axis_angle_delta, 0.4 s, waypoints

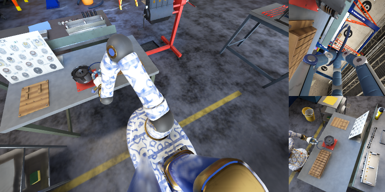R 581 203 149, 100 -2 -9, 9 1 100, 0, tips 0 -8 146, 4 4 146, -5 4 145. Base. Camera -3 121 689, 42 -21 -88, -45 -89 0

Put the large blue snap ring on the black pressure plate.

position: 0.0 0.0 0.0; rotation: -0.19 -0.67 -0.72 0.1; gripper: 5.4; thumb: 0.0 3.5 -2.9; index: -3.8 -2.4 -4.8; middle: 3.8 -2.3 -4.5
base: 3.9 9.2 0.0
